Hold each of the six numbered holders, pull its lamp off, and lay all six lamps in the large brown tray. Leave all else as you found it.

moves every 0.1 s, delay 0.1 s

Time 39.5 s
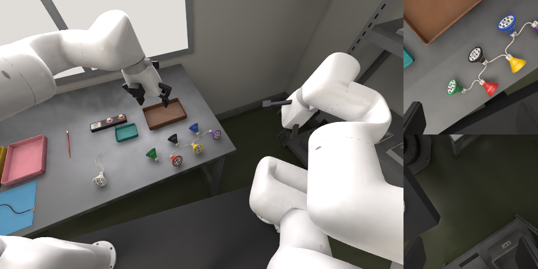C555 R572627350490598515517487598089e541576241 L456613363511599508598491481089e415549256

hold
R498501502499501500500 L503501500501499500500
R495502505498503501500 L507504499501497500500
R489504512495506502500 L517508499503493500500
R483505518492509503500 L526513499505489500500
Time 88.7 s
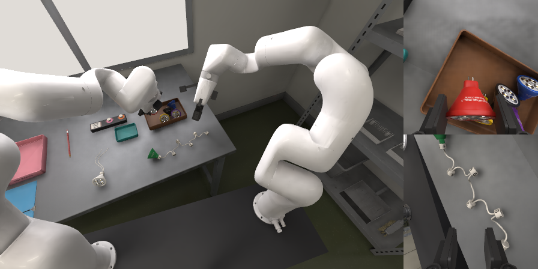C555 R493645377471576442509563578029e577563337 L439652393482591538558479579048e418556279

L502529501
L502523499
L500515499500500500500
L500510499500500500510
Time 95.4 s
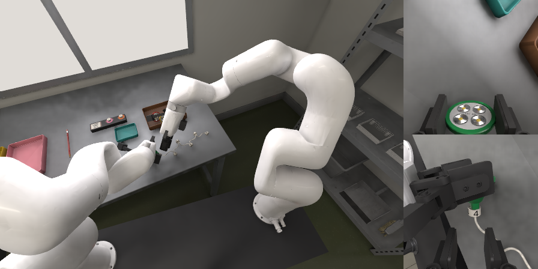C555 R460658344469576442511563577029e565563339 L443664342483579559530447579048e441555233

R498505497
hold
L499500500500500499500
hold
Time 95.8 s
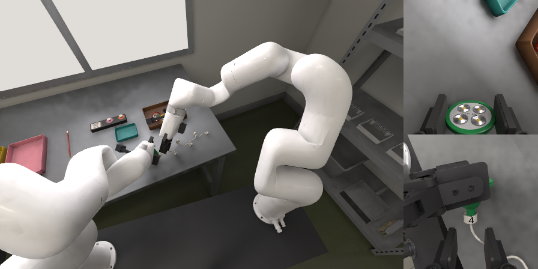C555 R460660344469576443511563577029e564564340 L443664342486578561529444577048e444557231

L499500500
hold
R500501499
R498504496
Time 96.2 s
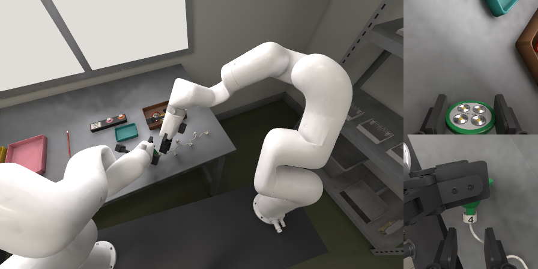C555 R460660344469576443511563577029e564564339 L443664342487578562528443577048e444557232

R496507493500501499500
R494511490
R494512490
R496511492
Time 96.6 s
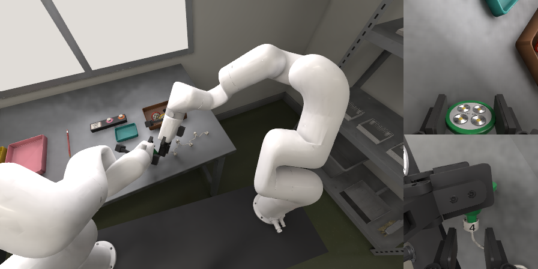C555 R458663341469576443512563577029e563564340 L443664342487578562528443577048e444557232

R497506496
R499503498
hold
hold
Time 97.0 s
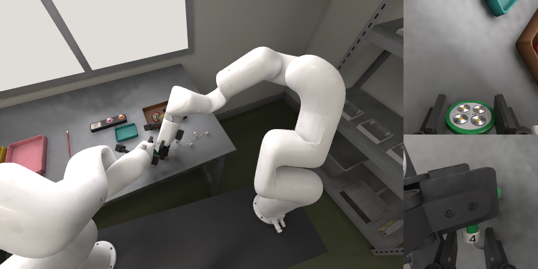C555 R457666339469576443512563577029e562566341 L443664342487578562528443577048e444557232

R500500500500500500471
hold
hold
hold
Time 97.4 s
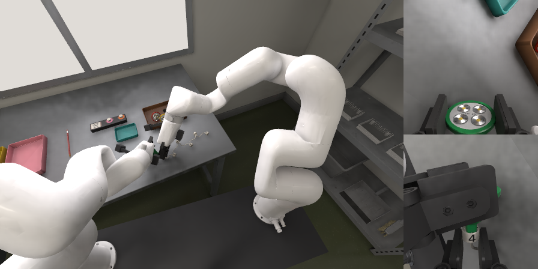C555 R457666339469576443512563577016e562566341 L443664342487578562528443577048e444557231

L499500501
R501500500 L496499502
R502500499 L492499503
R504501498 L487498504
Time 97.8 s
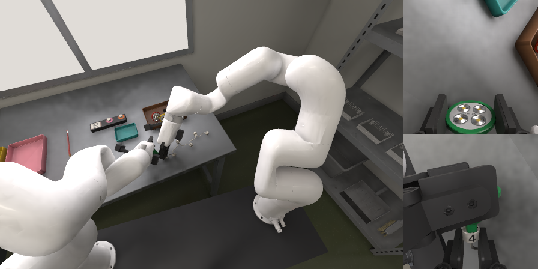C555 R457665339468576443512562577015e562566341 L442664342488578562529443577048e444556232

R506502497 L483499504
L483499503
R502500500 L493500502
hold
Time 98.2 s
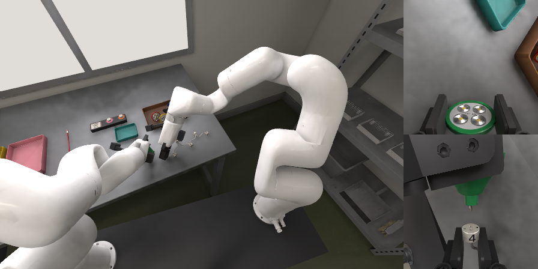C555 R458666339469576443512563577015e563565341 L438663343487578562528443577048e443556234

hold
L500499500
hold
hold
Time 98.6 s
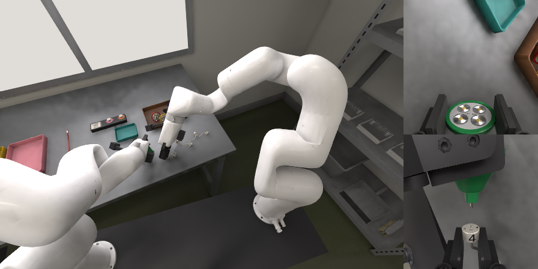C555 R459666339469576443512563577015e563565341 L437663343487578562528443577048e444556234

hold
hold
hold
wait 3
R500501500 L498494498
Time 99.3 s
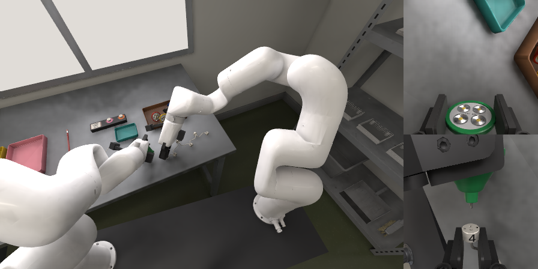C555 R459666339469576443512563577015e563565341 L437663343487578562528443577048e443556234

R500503500500500500510 L496487497
R500503499 L493478495
R501501500 L491473495500500501500
R503491504 L489469502500503504500
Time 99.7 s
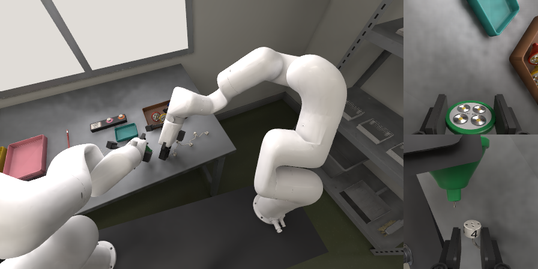C555 R459667338469576443512563577025e562565341 L436659342487578562529443577048e437554229

R506479510 L489470513499506506500
R513467520 L490473533498508509500
R522460527500500500540 L489482547498509511500e491488543
R531461533500500500540 L492491558498511512500
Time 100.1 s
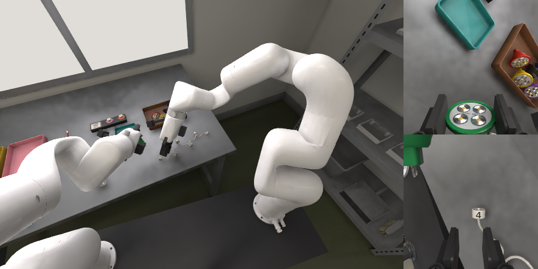C555 R460662341469576443512562577025e565562338 L432648345487577562536445576048e425551225

R537467534499500500540 L495497559498511512500
R540473534499499500540e518495491 L502500560499511511500
R543476537499499500533e517498494 L507498560499511511500
R541478534e514499497 L512498559499511511500
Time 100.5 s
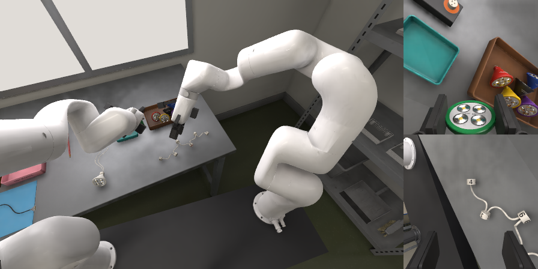C555 R474646355468577444513562578076e572557330 L429646370483577562557457570048e418548250

R538480531 L514498559499511512500
R529486523 L517500558499512512500
R520491516 L516503557500511511500
R509496507 L513515548500510510500
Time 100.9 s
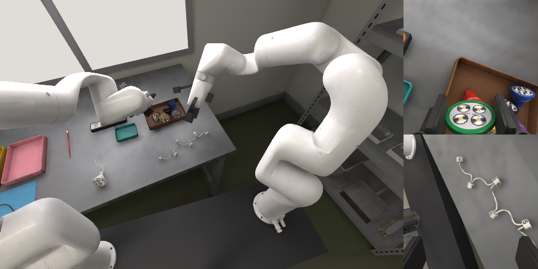C555 R488639368468577444512562578089e577557328 L433645393480576562573469561048e402554274

L511527536500508508500
L509535521500505505500
R500500499 L505535510
R501500500 L503530501501501500500
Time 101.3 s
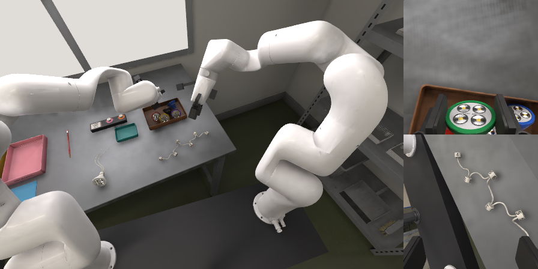C555 R490638369469576443512562577089e577557329 L436654409478574563582478554048e399565291

L503524500
L502517499
L501511499500500500510
L500504500500500500508
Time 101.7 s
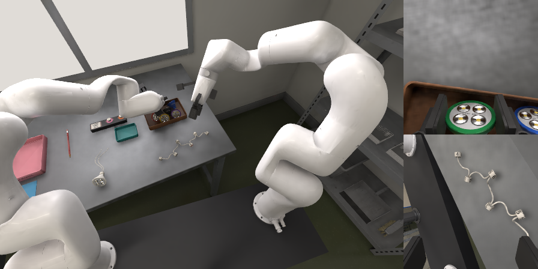C555 R491638369469576443512562577089e577557329 L437665409479574564582478553048e399570296

hold
hold
hold
hold
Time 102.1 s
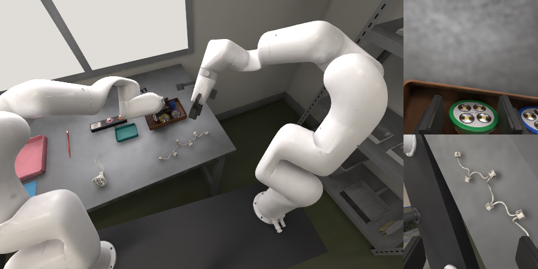C555 R491638369469576443512562577089e577557329 L437666409479574564582478553056e399570297

L501493496
L502485492
L503471486
L503463479500500500533
L498456473
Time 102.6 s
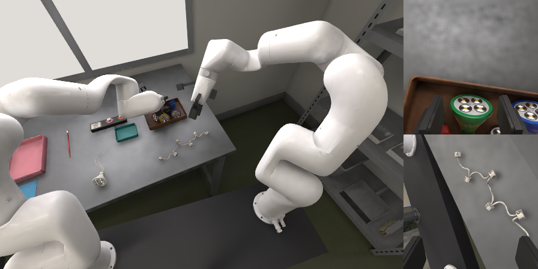C555 R491638369469576443512562577089e577557329 L438660406479574564582478552056e400566293

L494456468
L487463466
L483470467
L486481475
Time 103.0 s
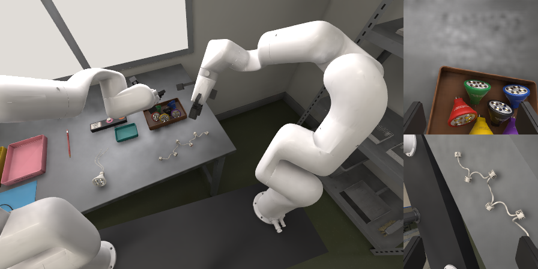C555 R491638369469576443512562577089e577557329 L436643395479573565582477552089e404554275

L489488484
L495496492
hold
hold
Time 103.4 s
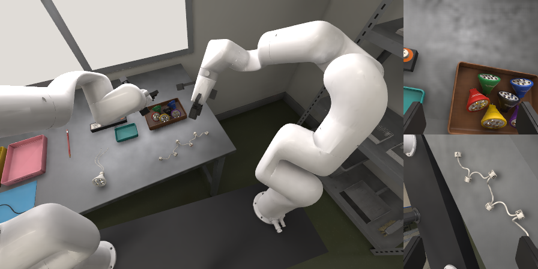C555 R491638369469576443512562577089e577557329 L432638387479574564582478552089e409550263

hold
hold
L500500500
hold
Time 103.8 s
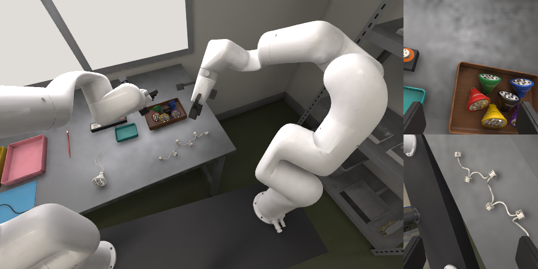C555 R491638369469576443512562577089e577557329 L432638387479574564582478553089e409550263

hold
hold
hold
hold
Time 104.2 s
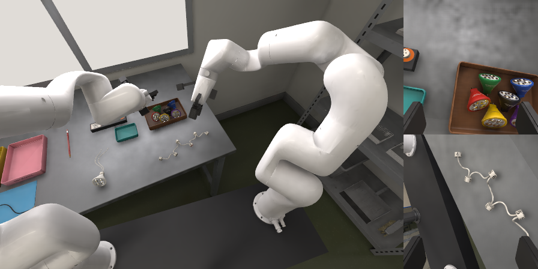C555 R491638369469576443512562577089e577557329 L432638387479574564582478553089e409550263

done
